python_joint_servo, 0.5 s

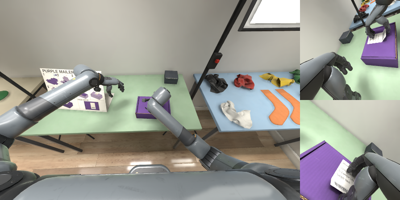R joints 15 13 -39 107 -6 -86 48, 534 -56 97, -4 0 -100, 100 -6 -4, 55, tips 18 6 123, 26 77 124, 6 77 124, -15 78 121. L joints 32 66 -37 112 75 -56 -5, 574 207 174, -1 0 -100, -67 74 1, 60, tips 17 -9 124, 27 -85 125, 6 -85 124, -16 -86 121. Torso joints 654. Base. Head -1 52. Camera 126 -2 661, 61 -2 -79, -2 -100 0
right.servo_j([0.265, 0.229, -0.688, 1.864, -0.109, -1.497, 0.841])
right.gripper.move(0.055)
right.move_thumb(0.018, 0.006, 0.123)
right.move_index(0.026, 0.077, 0.124)
right.move_middle(0.006, 0.077, 0.124)
right.move_ring(-0.015, 0.078, 0.121)
left.servo_j([0.555, 1.151, -0.642, 1.955, 1.300, -0.977, -0.090])
left.gripper.move(0.060)
left.move_thumb(0.017, -0.009, 0.124)
left.move_index(0.027, -0.085, 0.125)
left.move_middle(0.006, -0.085, 0.124)
left.move_ring(-0.016, -0.086, 0.121)
torso.move(0.654)
base.move(0.000, 0.000, 0.000)
head.move(-0.024, 0.908)

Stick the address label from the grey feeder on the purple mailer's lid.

right.servo_j([0.271, 0.226, -0.682, 1.858, -0.099, -1.504, 0.836])
right.gripper.move(0.047)
right.move_thumb(0.016, 0.014, 0.123)
right.move_index(0.027, 0.078, 0.124)
right.move_middle(0.006, 0.078, 0.124)
right.move_ring(-0.016, 0.078, 0.121)
left.servo_j([0.556, 1.150, -0.643, 1.953, 1.301, -0.978, -0.091])
left.move_index(0.027, -0.084, 0.125)
left.move_ring(-0.016, -0.085, 0.121)
head.move(-0.027, 0.908)
